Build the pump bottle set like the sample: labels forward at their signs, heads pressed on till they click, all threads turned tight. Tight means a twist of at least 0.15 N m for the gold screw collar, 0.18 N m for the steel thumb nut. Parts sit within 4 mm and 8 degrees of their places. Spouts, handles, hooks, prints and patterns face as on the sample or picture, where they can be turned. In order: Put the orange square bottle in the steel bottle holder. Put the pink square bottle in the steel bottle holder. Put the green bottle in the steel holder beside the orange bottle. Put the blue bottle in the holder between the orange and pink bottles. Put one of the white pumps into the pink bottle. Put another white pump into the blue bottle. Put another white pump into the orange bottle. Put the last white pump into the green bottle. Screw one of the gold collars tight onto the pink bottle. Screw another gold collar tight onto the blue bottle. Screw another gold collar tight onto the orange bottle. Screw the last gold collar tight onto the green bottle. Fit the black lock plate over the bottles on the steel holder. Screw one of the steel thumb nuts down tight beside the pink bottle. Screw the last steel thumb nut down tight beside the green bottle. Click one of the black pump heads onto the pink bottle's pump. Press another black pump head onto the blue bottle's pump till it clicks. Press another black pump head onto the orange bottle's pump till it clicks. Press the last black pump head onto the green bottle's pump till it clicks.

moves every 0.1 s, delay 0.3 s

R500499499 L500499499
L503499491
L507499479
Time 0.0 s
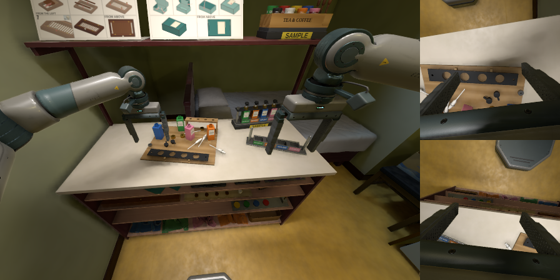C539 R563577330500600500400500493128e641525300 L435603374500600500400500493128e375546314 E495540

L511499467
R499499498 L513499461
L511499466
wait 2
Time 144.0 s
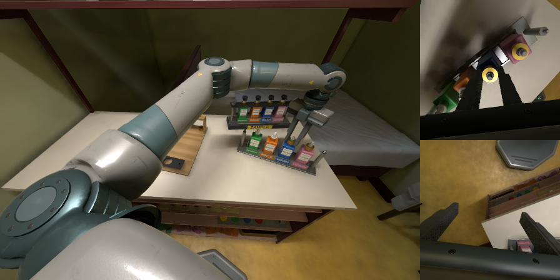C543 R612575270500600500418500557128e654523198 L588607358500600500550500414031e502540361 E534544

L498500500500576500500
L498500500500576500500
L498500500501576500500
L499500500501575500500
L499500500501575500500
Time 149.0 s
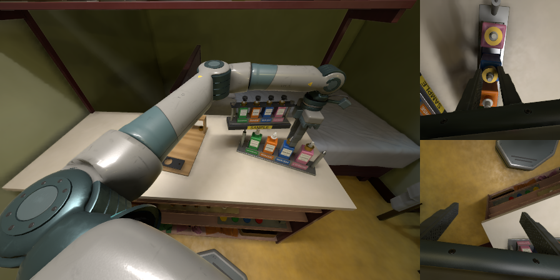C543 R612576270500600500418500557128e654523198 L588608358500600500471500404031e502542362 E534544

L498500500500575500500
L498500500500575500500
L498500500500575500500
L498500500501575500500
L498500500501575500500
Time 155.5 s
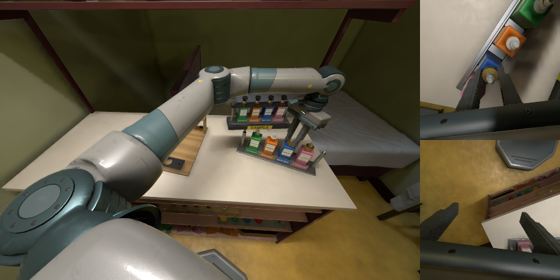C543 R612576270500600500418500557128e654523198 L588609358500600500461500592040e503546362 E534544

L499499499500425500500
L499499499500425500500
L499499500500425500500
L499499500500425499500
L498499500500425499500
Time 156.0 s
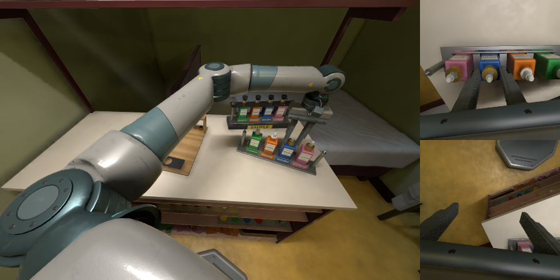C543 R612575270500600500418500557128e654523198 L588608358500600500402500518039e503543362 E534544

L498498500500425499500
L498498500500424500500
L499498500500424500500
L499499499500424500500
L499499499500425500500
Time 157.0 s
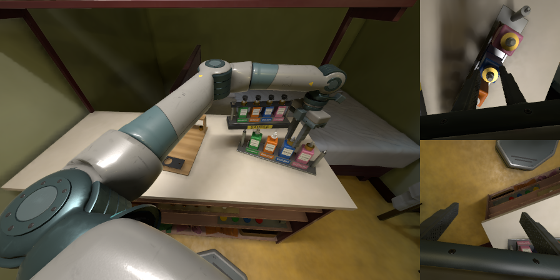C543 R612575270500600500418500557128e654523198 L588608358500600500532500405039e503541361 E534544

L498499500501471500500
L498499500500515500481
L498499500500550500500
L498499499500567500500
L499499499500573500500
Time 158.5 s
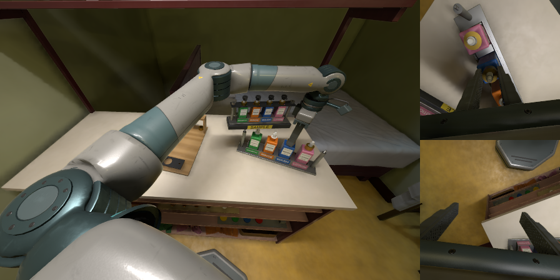C543 R612575270500600500418500557128e654523198 L588608358500600500427500432031e503543361 E534544

L499500499500576500500
L498500499500578500500
L498500499500577500500
L498499499500576500500
L498500499500573500500
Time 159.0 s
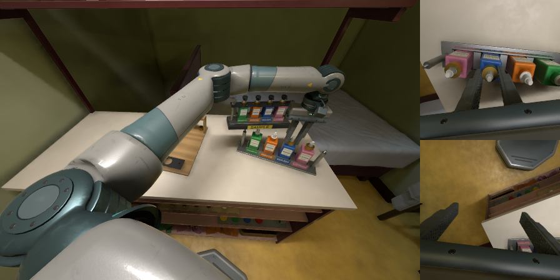C543 R612575270500600500418500557128e654523198 L588608358500600500404500528031e503544362 E534544

L498499499500554500500
hold
L499499500500514500500
hold
hold
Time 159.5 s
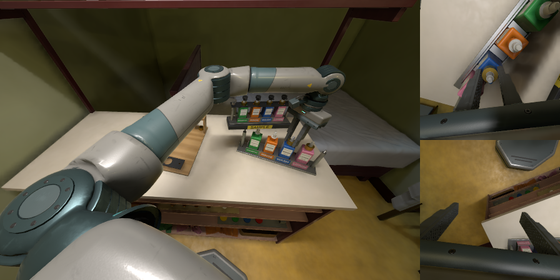C543 R612575270500600500418500557128e654523198 L588608358500600500464500593031e503545362 E534544

hold
hold
L498499500500511500500
L498499500500521500500
L498499500500520500500
L498499500500513499500
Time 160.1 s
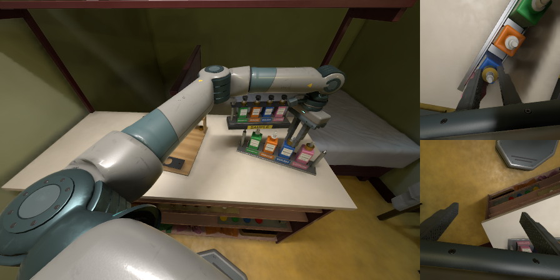C543 R612575270500600500418500557128e654523198 L588608358500600500471500596030e503545362 E534544

hold
hold
hold
hold
L498499499501502500510
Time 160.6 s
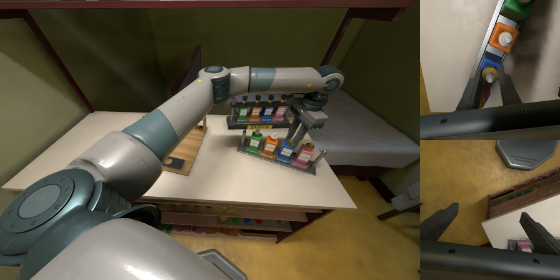C543 R612575270500600500418500557128e654523198 L588608358500600500488500599030e503546362 E534544

hold
hold
L499499499500501500500
L499492500
L499479500
L495465511499497501500
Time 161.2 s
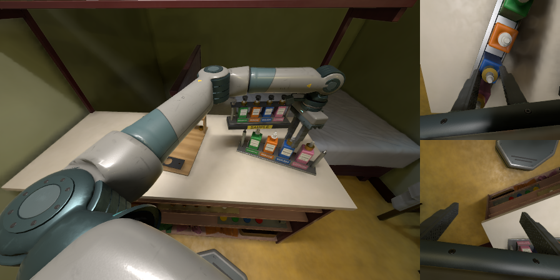C543 R612575270500600500418500557128e654523198 L588608358500600500490500599040e502545362 E534544

L487457530498492502500
L476459549497487503500
L464467562496482504500
L452477565495480504510
L443485563495478505500
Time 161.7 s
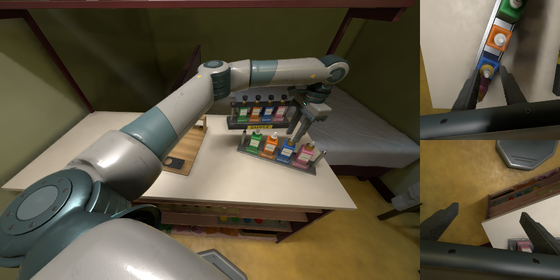C543 R612575270500600500418500557128e654523198 L587600361499600499488500599040e502541362 E534544

L436491559495478505500
L432495556495478505500e465496513
L430497554495478505500e466498512
L429498553495478505500
L429499551495478505500
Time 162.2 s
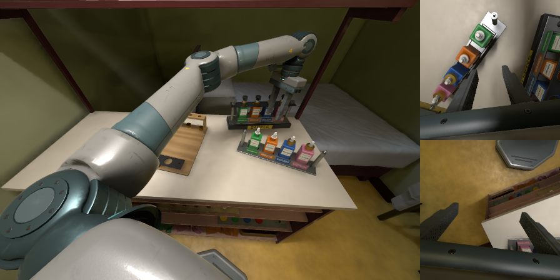C543 R612575270500600500418500557128e654523197 L569591386494599492461506592050e493537365 E534544

L428500551495478506500
L427503547495478506500
L424506543496478506500
L422512536496478505500
L420517528496478505500
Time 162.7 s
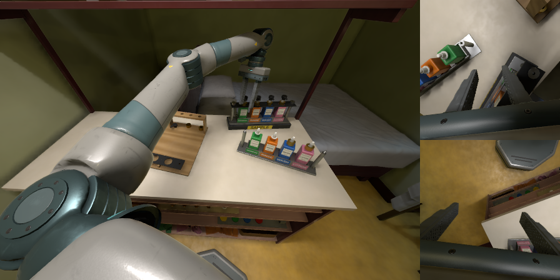C543 R612576269500600500418500557128e654523197 L542591408492598482435508575050e479537370 E534544

L418523521495478505500
L418527515495478506500
L418529511495478506500
L419529509495478506500
L420531508495478505500
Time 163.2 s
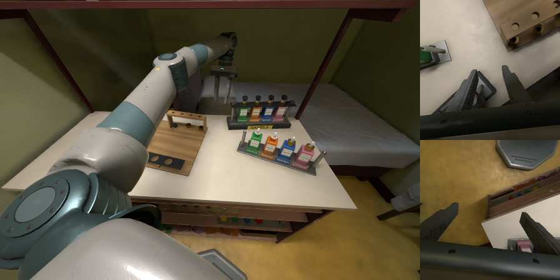C543 R612576269500600500418500557128e654523197 L512596423492596473415507551050e466540373 E534544

L421534506495478505500
L432539501495480505500
L451544492496484504500
L472543486498489503500
L486536485
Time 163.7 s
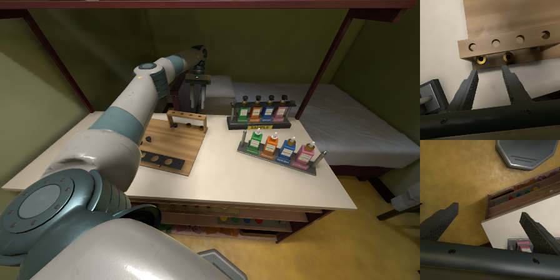C543 R612576270500600500418500557128e654523197 L480608428495593463403503522050e448548375 E534544

L495524488
L498513492500499500500
hold
hold
hold
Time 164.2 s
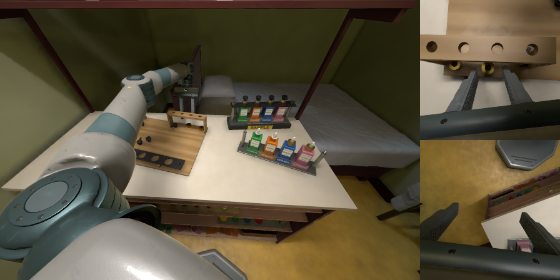C543 R612576270500600500418500557128e654523197 L467624424497591460400500507050e435557373 E534544

hold
hold
hold
L501498498
L502498497
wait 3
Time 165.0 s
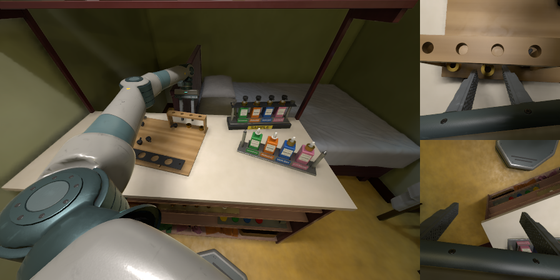C543 R612576270500600500418500557128e654523197 L467626424497591459400500507050e434557373 E534544

L501507495
L502514491
L502520488
L501519489
L499515491
hold
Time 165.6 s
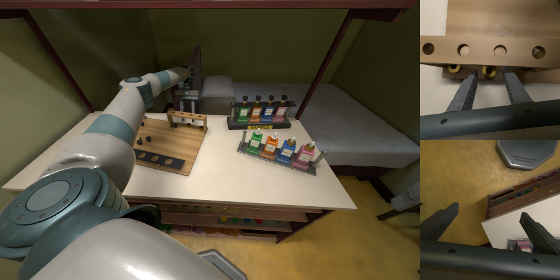C543 R612576270500600500418500557128e654523197 L468627422497591459400500507050e433558373 E534544

L500503496
hold
L500500498
L499499499500500500460
L499499499500500500460
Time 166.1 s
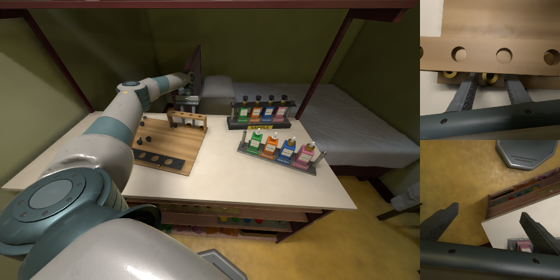C543 R612576270500600500418500557128e654523197 L468633420497591459400500507050e430561372 E534544

L500499499500500500462
hold
hold
hold
L500495508
L501490518500499500500
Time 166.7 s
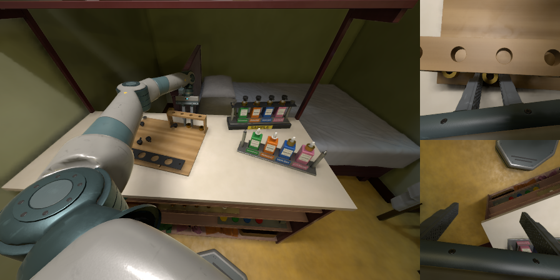C543 R612576270500600500418500557128e654523197 L468633420497591459400500507031e430561372 E534544

L502487526
L505479526501495501500
L511458519501485501500
L518436510501474501500
L524422498501466500500
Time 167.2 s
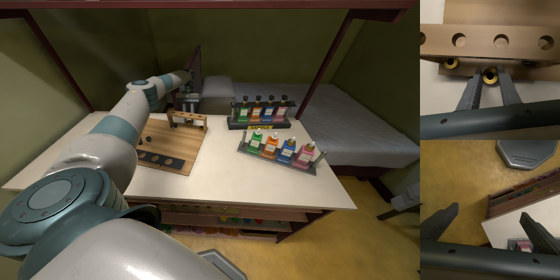C543 R612576270500600500418500557128e654523197 L468631426498591459400501506031e437561373 E534544

L531420487500463500500e463464496
Re500500503 L541428475500462499500e453466492
L552441466499461499500e455471490
L563462458499461499500
L572477452498461498500
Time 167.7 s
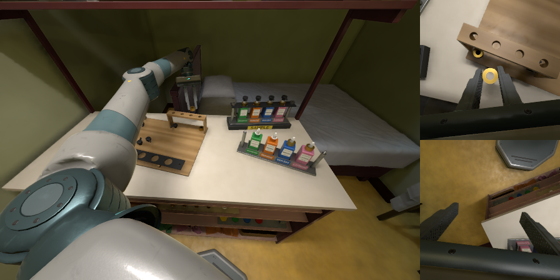C543 R612576269500600500417500557128e654524197 L477607428512592462405499468031e439551374 E534544

L576489449499460498500
L578495448499460498500
L578497449499460498500
L578498449499460498500
L578499449499460498500
